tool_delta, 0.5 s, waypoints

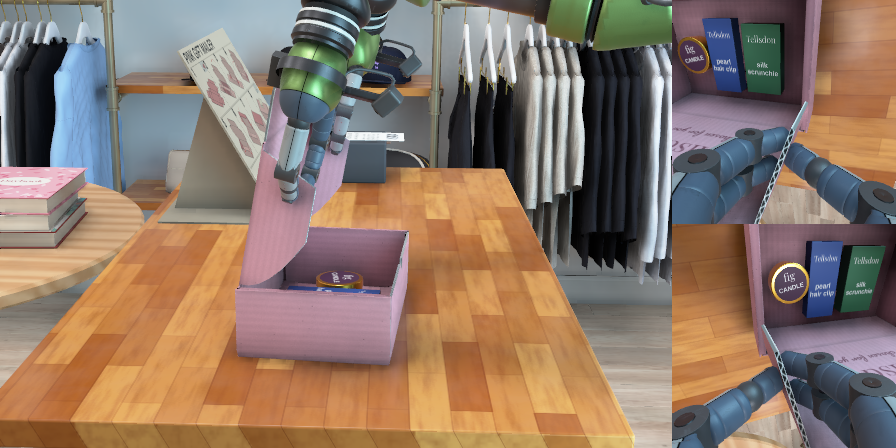R -8 235 1225, -26 94 -21, -4 -23 -97, 0, tips 0 -8 144, 12 5 145, -12 8 147. L -43 234 984, -19 94 28, -24 24 -94, 0, tips 0 8 143, 12 -4 145, -12 -9 146. Base. Camera 422, 0 27 96, 100 0 0

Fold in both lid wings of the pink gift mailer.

R513510506497488522500t500516492i500486493m500483491 L513490507503488478500t500484492i500514493m500515492
